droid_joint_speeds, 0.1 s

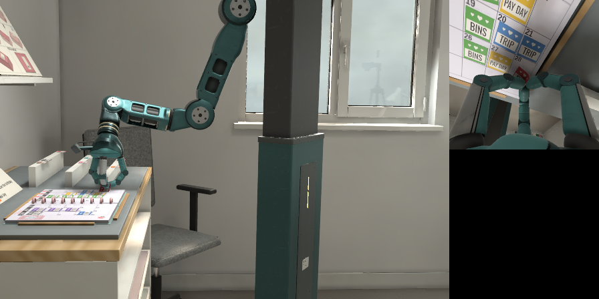R joints -40 14 87 41 -92 105, 329 310 890, -1 2 -100, 50 -86 -2, 3, tips 0 -8 136, 11 6 134, -8 5 137. Torso joints 794. Base. Camera -799 1478 1205, 52 -84 -12, -85 -53 2

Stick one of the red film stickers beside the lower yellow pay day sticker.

[-0.03, 0.01, 0.04, 0.00, -0.02, 0.05, 1.00, 0.000, 0.000, 0.000, 0.000, 0.000, 0.000, 0.000, 0.000, 0.000, 0.000, 0.000, 0.000, 0.00]
